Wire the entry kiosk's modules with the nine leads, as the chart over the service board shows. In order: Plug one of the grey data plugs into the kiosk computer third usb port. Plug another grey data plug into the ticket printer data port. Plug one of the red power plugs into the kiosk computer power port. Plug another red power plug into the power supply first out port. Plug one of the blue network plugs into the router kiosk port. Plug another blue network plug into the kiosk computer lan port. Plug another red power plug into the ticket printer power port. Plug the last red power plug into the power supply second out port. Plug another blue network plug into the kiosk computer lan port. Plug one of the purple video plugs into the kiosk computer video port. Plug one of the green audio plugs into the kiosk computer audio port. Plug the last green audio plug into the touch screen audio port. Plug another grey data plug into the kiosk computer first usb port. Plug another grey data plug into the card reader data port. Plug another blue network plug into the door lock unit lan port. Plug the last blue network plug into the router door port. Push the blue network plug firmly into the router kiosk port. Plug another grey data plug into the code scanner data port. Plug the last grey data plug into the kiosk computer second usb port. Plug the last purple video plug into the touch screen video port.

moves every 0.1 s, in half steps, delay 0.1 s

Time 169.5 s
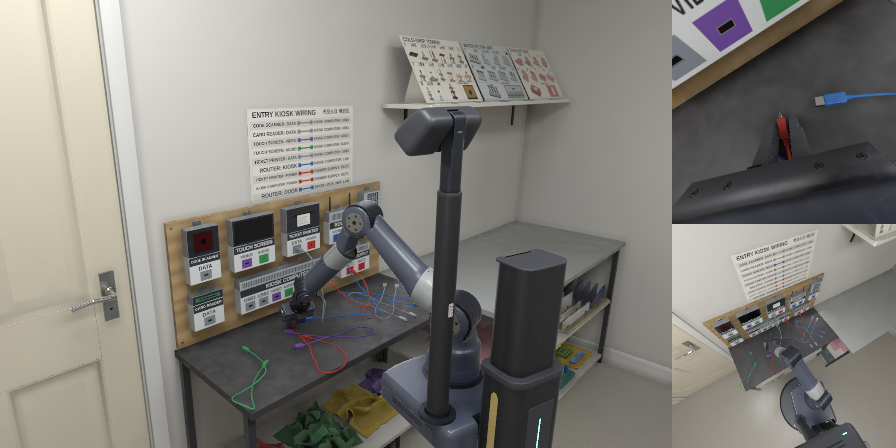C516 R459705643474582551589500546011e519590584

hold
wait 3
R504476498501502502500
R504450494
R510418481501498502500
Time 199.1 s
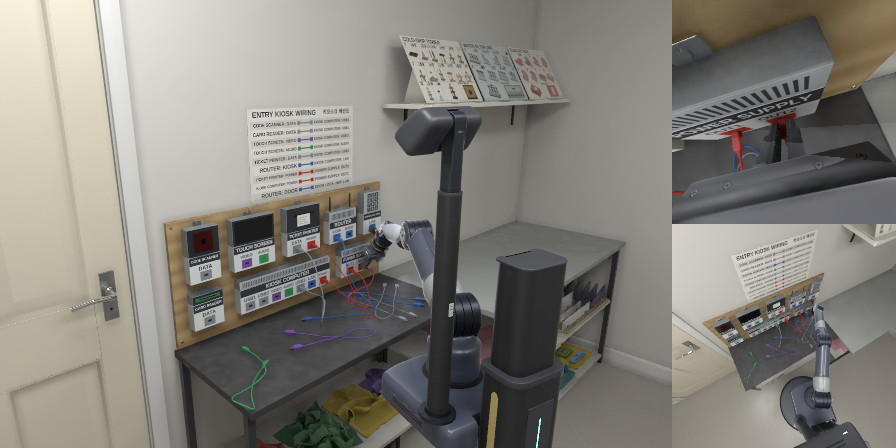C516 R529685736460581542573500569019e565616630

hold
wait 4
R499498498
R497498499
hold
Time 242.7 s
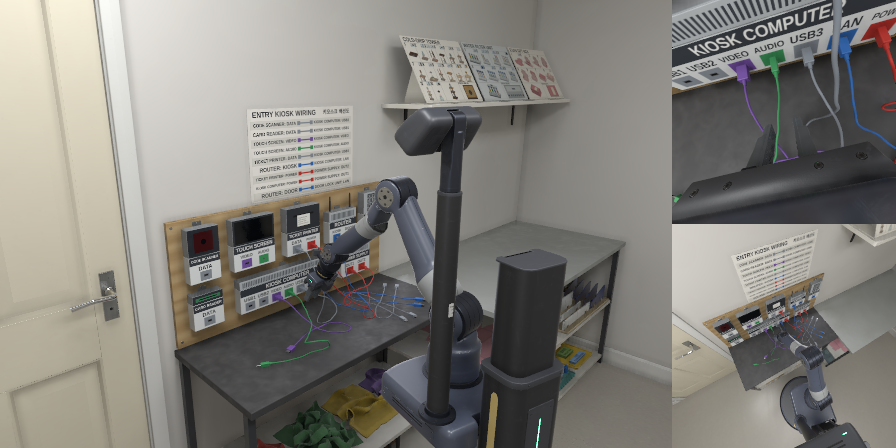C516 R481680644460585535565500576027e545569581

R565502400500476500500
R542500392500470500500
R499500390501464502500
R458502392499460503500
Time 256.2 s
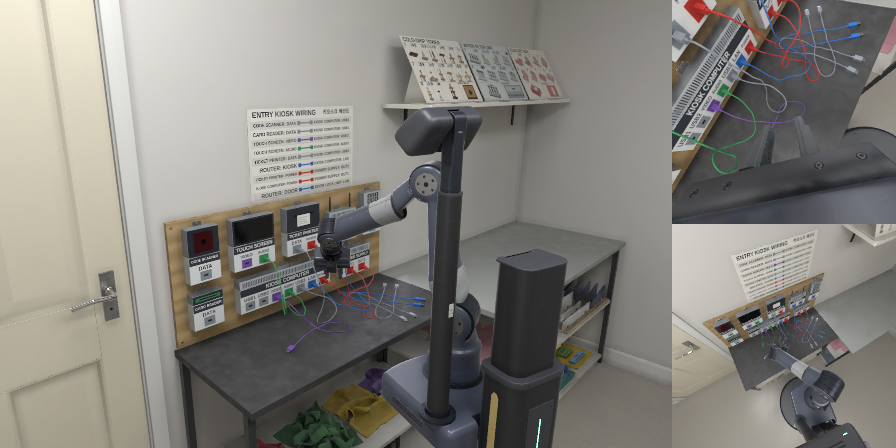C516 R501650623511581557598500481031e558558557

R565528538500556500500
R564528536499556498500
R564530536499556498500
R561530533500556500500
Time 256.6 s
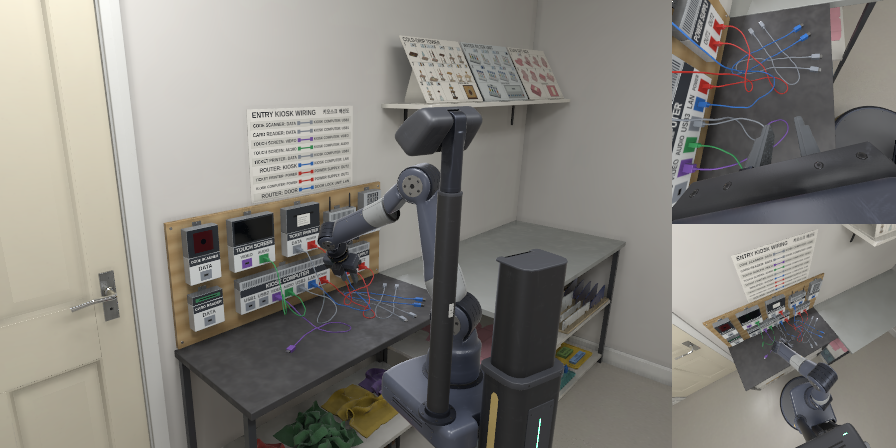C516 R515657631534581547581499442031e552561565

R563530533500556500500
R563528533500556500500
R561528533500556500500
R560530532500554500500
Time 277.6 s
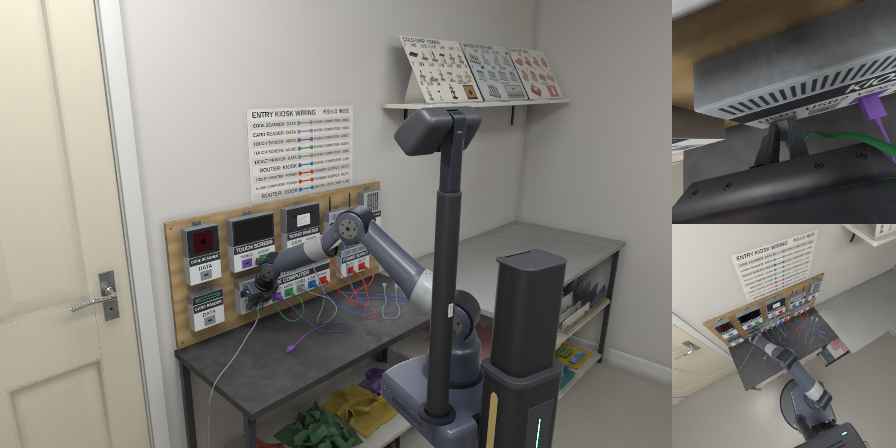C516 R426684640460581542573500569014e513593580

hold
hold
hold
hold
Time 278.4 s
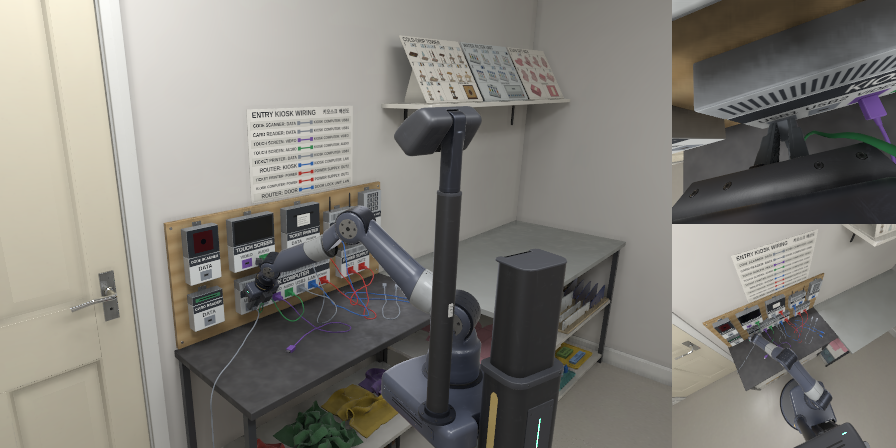C516 R426684640460581542573500569014e513593580

hold
hold
hold
hold
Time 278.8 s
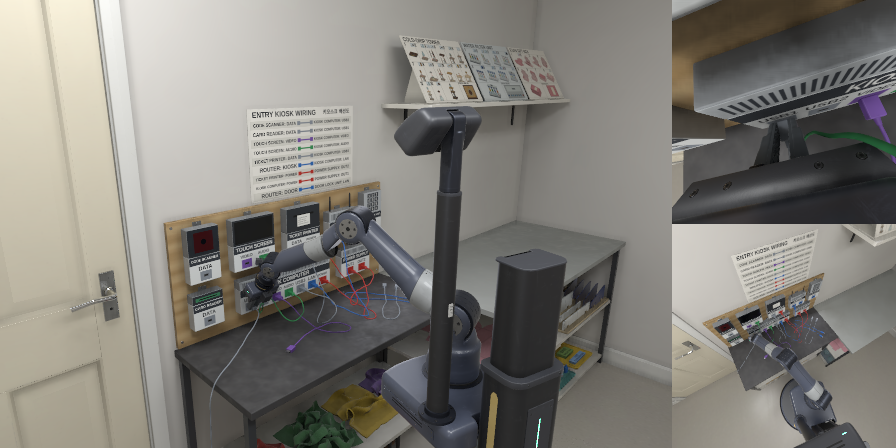C516 R426684640460581542573500569014e513593580

hold
hold
hold
hold
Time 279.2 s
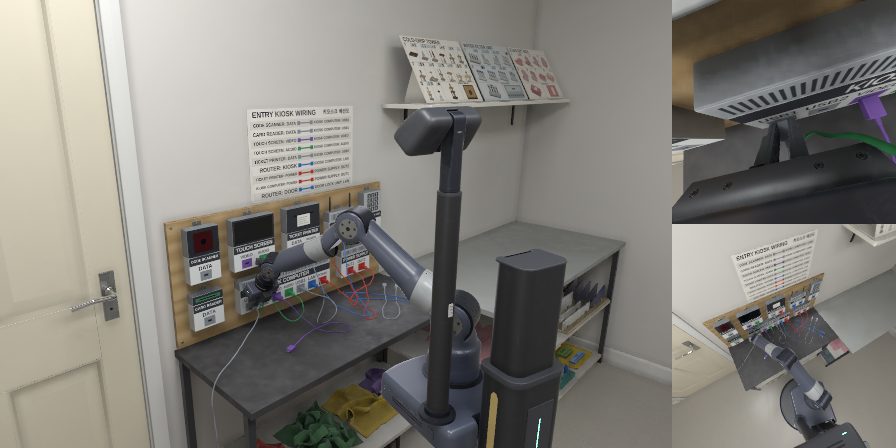C516 R426684640460581542573500569014e513593580

hold
hold
hold
hold
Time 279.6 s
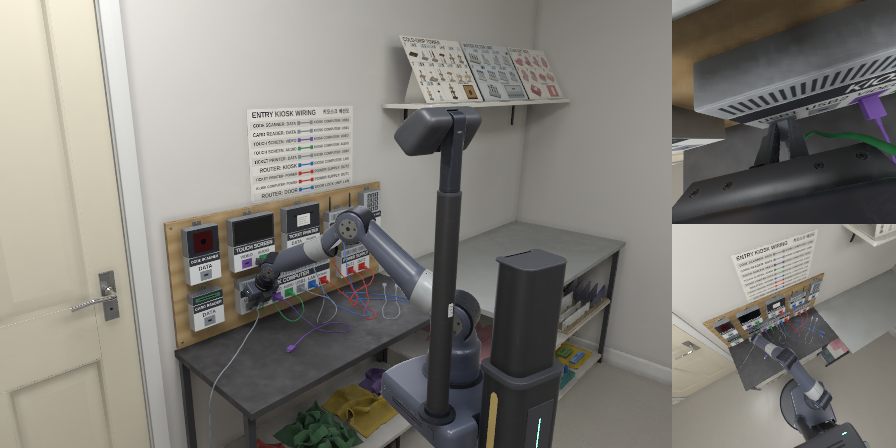C516 R426684640460581542573500569014e513593580

hold
hold
hold
hold
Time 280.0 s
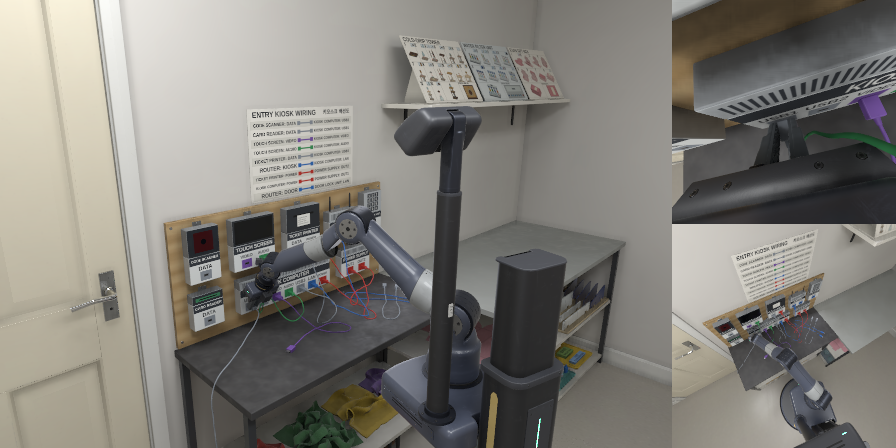C516 R426684640460581542573500569014e513593580

hold
hold
hold
hold
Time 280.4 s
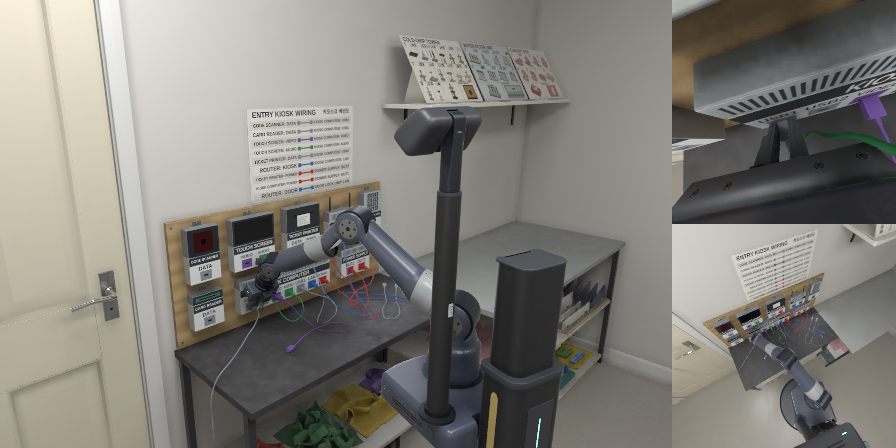C516 R426684640460581542573500569014e513593580

hold
hold
hold
hold
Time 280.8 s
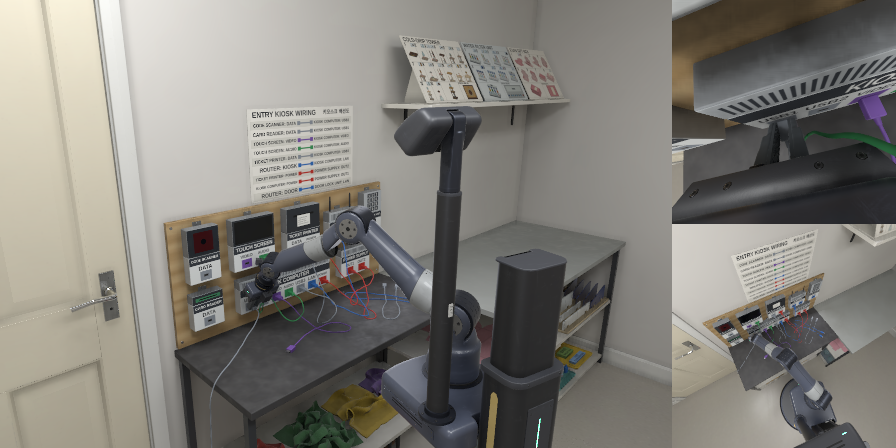C516 R426684640460581542573500569014e513593580

hold
hold
hold
hold
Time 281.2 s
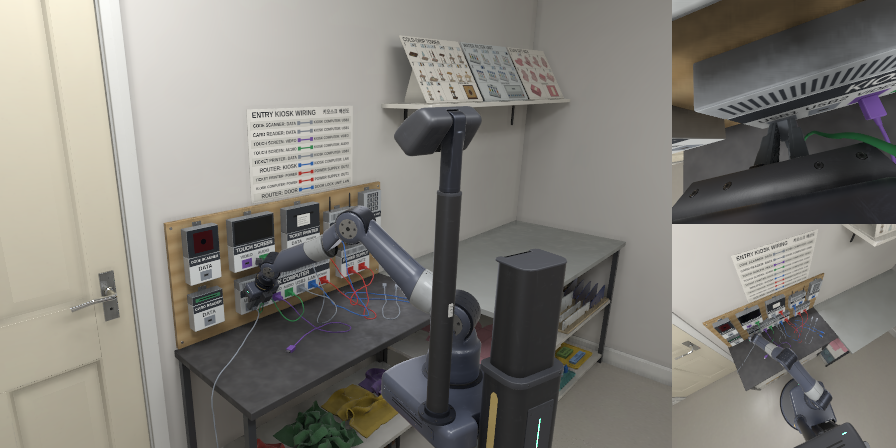C516 R426684640460581542573500569014e513593580

hold
hold
hold
hold
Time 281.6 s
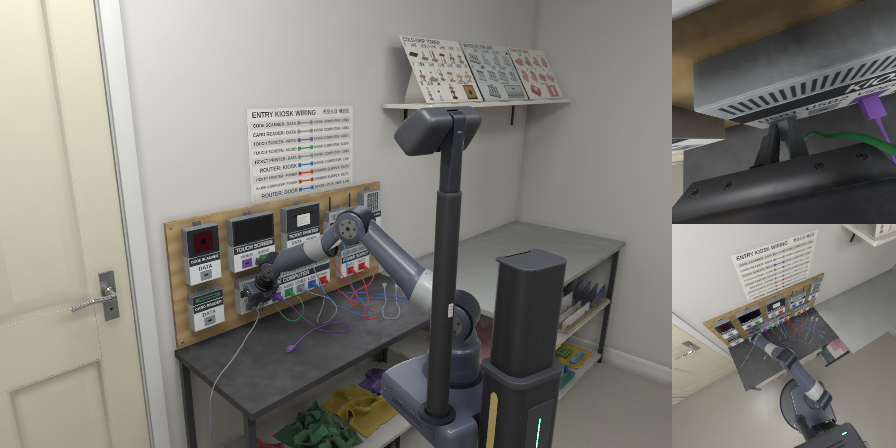C516 R426684640460581542573500569014e513593580

hold
hold
hold
hold
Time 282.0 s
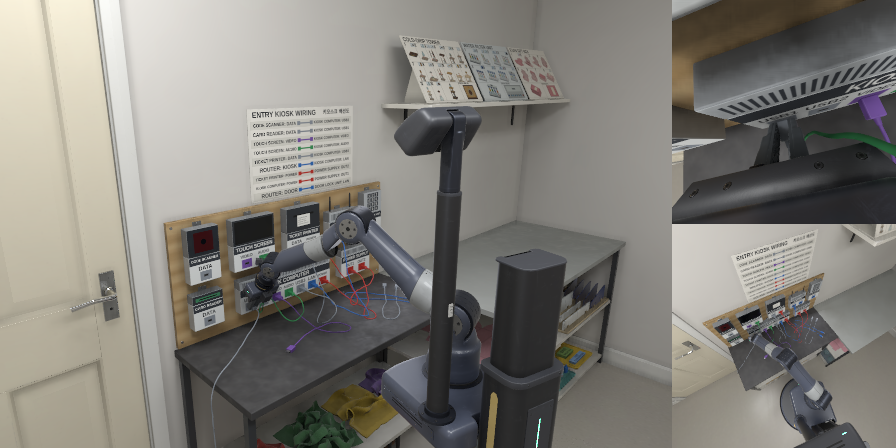C516 R426684640460581542573500569014e513593580

hold
hold
hold
hold
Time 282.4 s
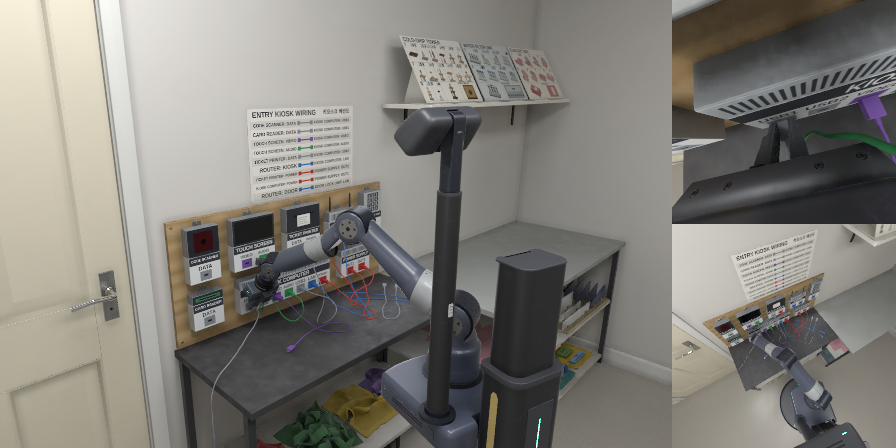C516 R426684640460581542573500569014e513593580

hold
hold
hold
hold
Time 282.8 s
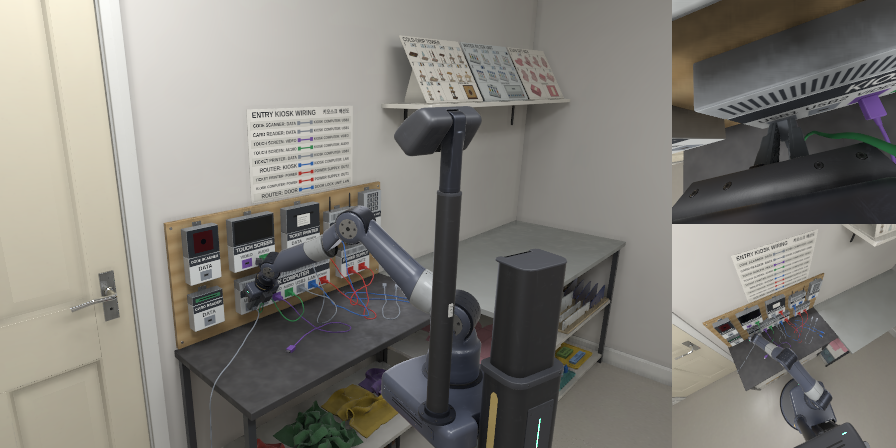C516 R426684640460581542573500569014e513593580

hold
hold
hold
R503498497500500500511
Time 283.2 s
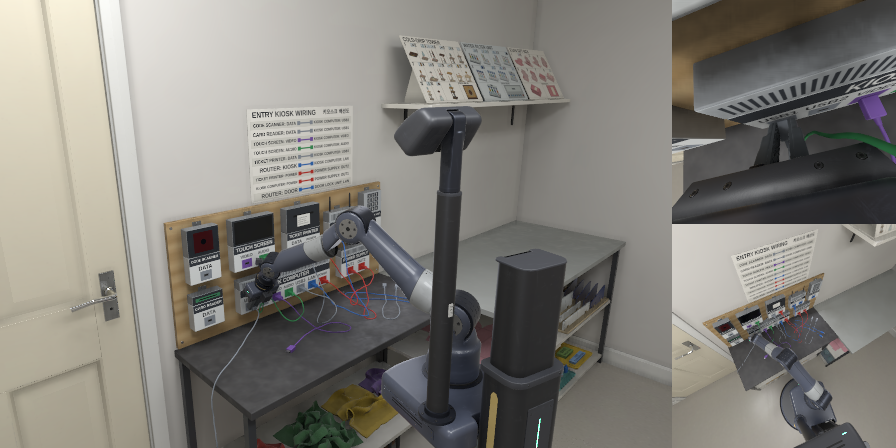C516 R426684640460581542573500569014e513593580

hold
hold
hold
hold
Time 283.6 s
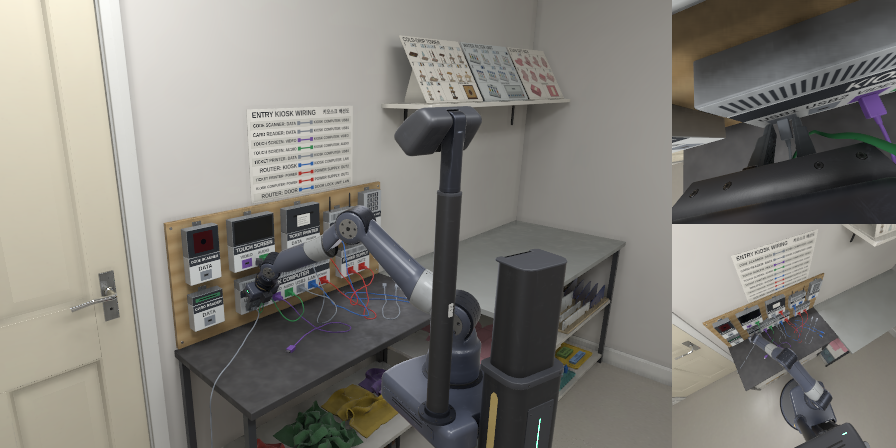C516 R426685640460581542573500569025e513593580

hold
hold
hold
R516492485498500501500
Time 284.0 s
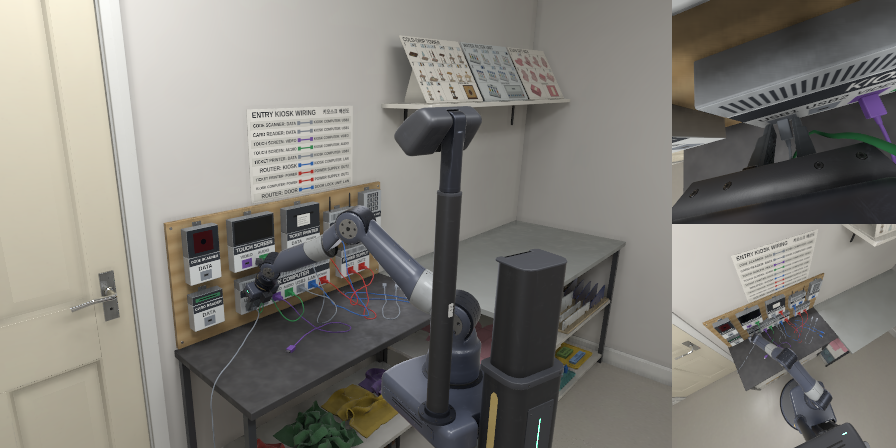C516 R426685640460581542573500569025e513593580

R534486467497498499500
R555480445497496499500
R572482428497492499500
R580486416497486497500
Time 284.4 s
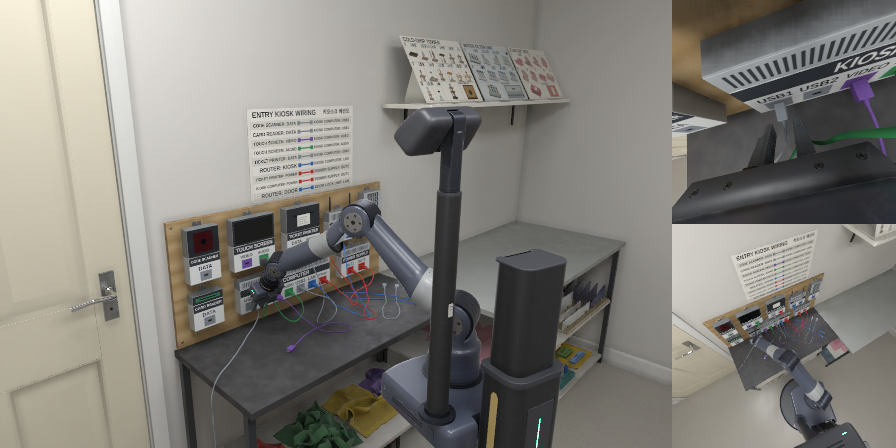C516 R434682631460582540571500570025e521582574

R585494411496482495500
R586498409495478493500
R583500406495474493500
R570500402494466491500
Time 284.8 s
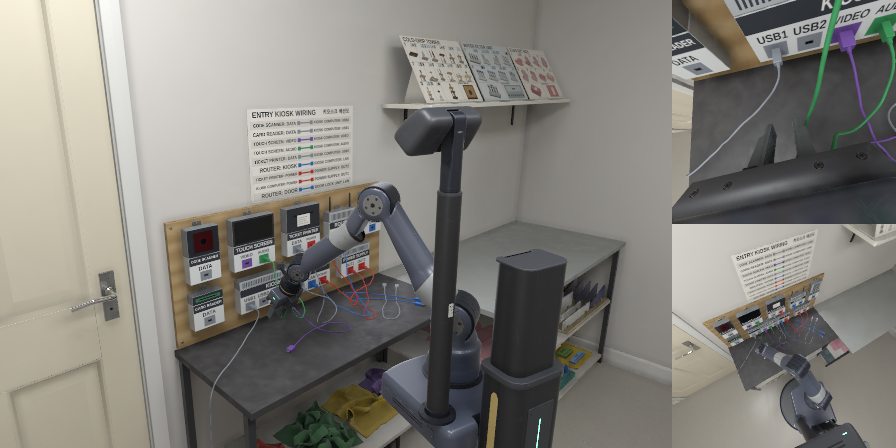C516 R452681611457585532560500580025e533570566

R554502400493460488500
R521502407494452485500
R487502421494448485500
R463502431494446485500
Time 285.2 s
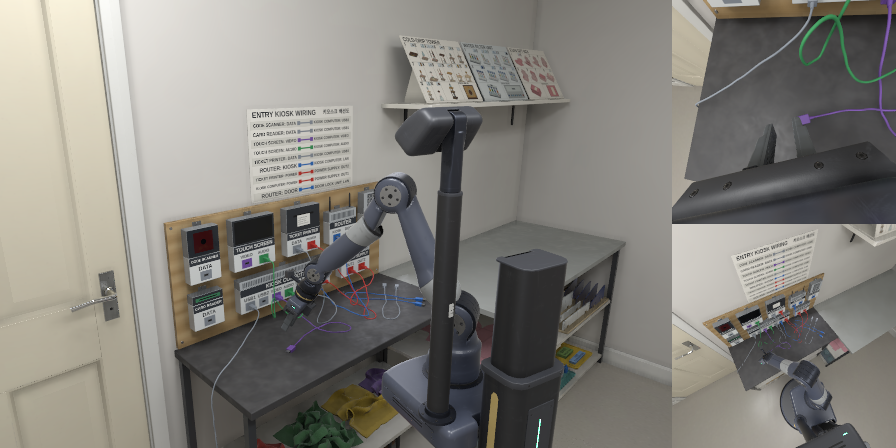C516 R460681591458589515532499595025e538566561

R453500437496446484500
R450500440498444484500
R452500442500446485500
R453500443502446484500
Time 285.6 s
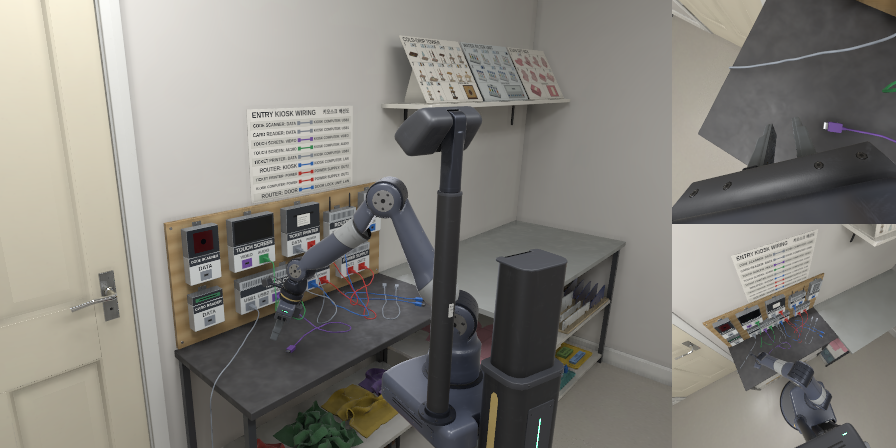C516 R450681578467594497492500600025e529571560

R454500445503448486500
R455500447505448485500
R455500447507448486500
R456500449508448488500
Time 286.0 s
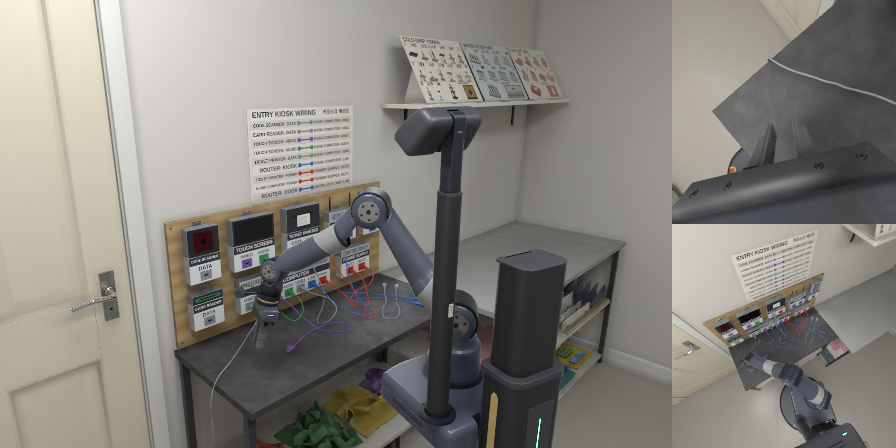C516 R439682566481598490454500589025e519578557

R454500452508448488500
R452510461511448489500
R450522477513448490500
R448542504512450493500
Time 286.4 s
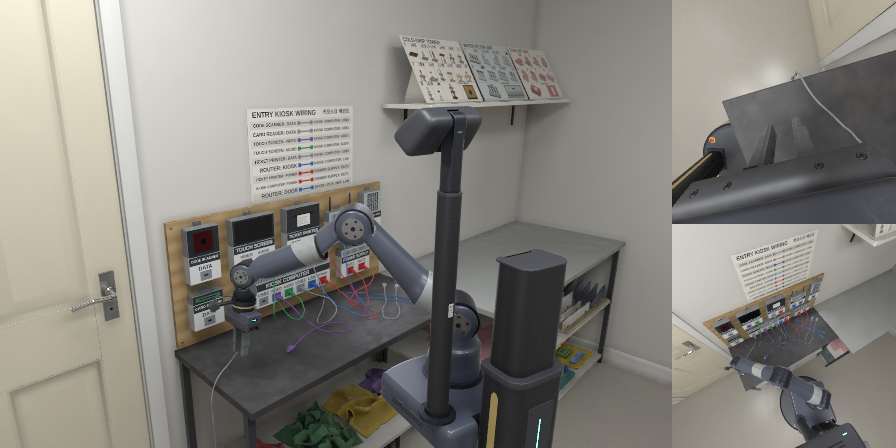C516 R429683557494599492423500564025e507591553

R447554524511452495500
R459552532509464496500
R475538528507478497500
R487520516504490500500
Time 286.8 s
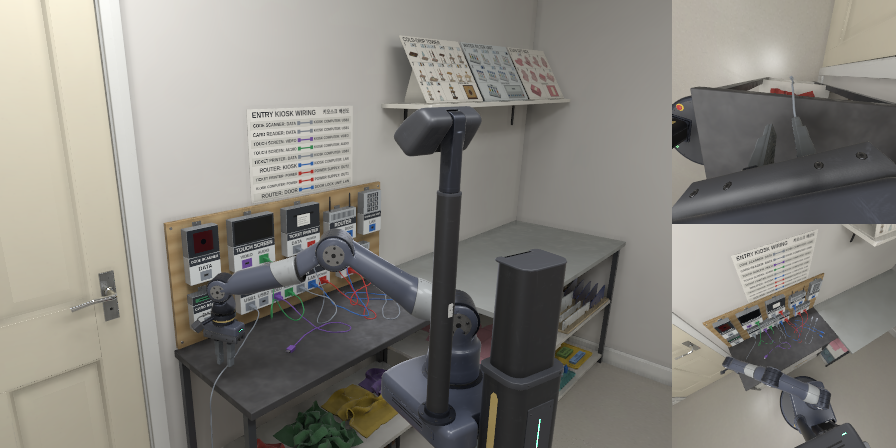C516 R418694562500600498407501538025e497607554

hold
hold
hold
hold
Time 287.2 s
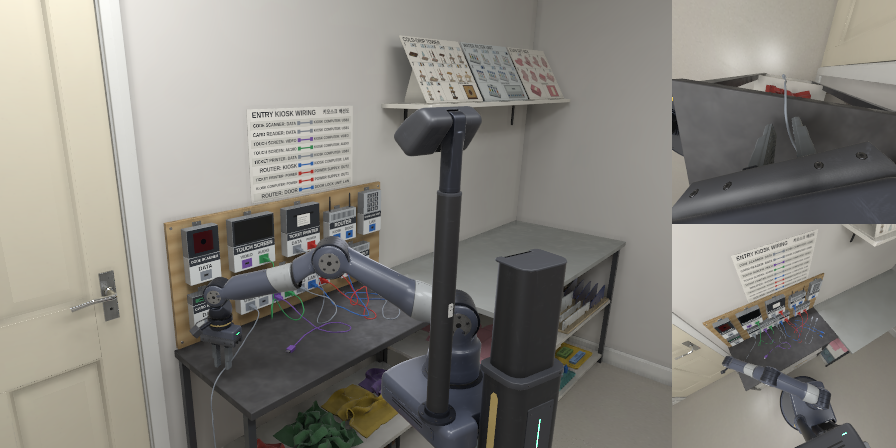C516 R417696563500600500406500535025e497608554

hold
hold
hold
hold
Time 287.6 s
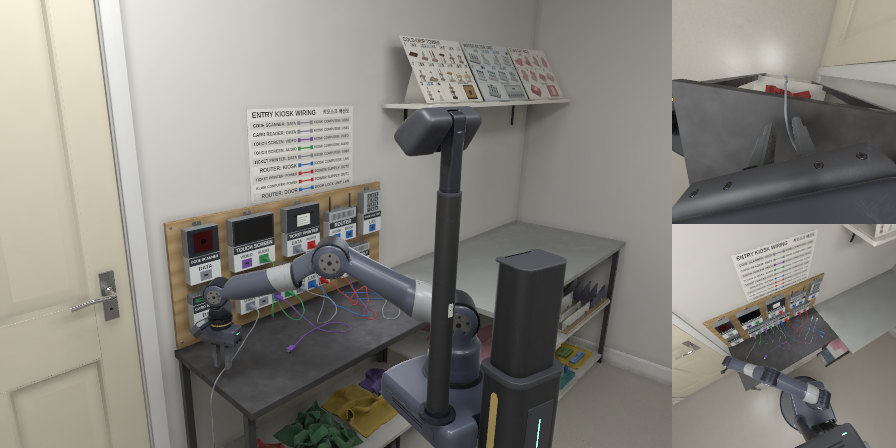C516 R417696563500600500406500535025e497608554

hold
hold
R498512501500498500500
R494528502
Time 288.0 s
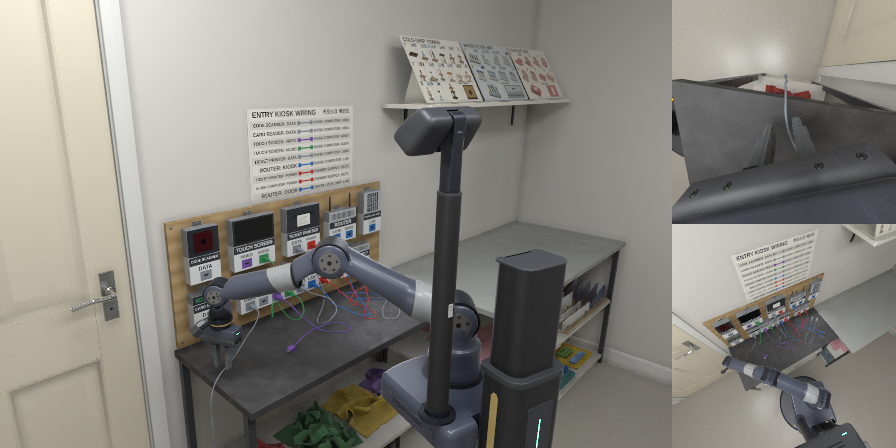C516 R417696563500600500406500535025e496609554

R494540502
R496540502
R500530500
R503516501
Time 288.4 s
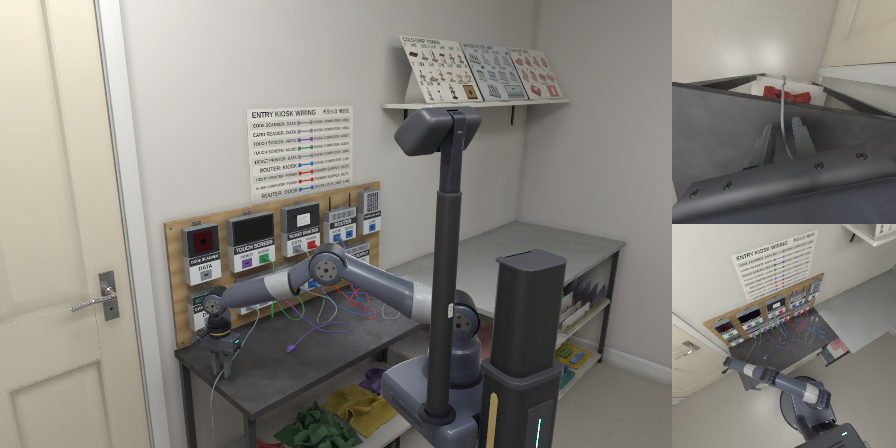C516 R416704563500600500406500534025e494614554

R503506501
hold
hold
R502498499500500500474
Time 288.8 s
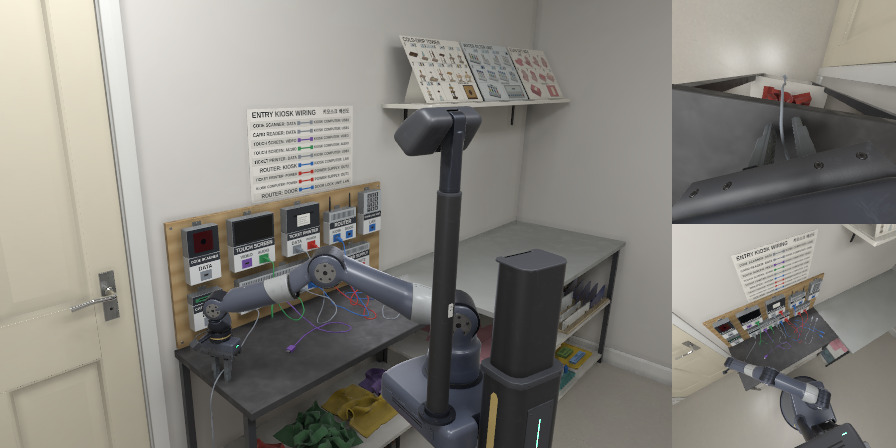C516 R416706564500600500406500534025e494614555

hold
hold
hold
hold
